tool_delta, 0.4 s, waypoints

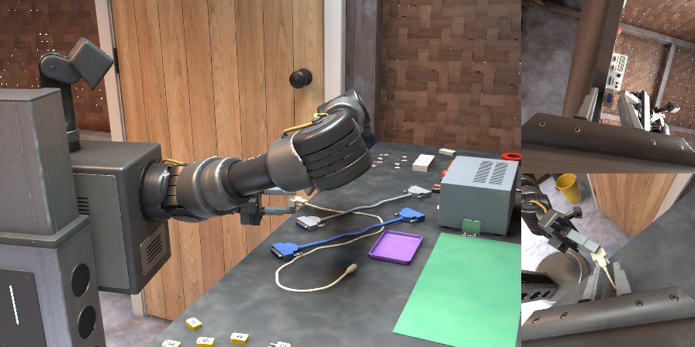R 106 472 1271, -35 77 54, 83 -2 56, 20. L 52 517 1309, 99 0 -14, 0 -100 0, 36. Camera 523, -1 32 95, 100 4 0

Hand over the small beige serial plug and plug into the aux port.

R500500500 L500500500500500500464
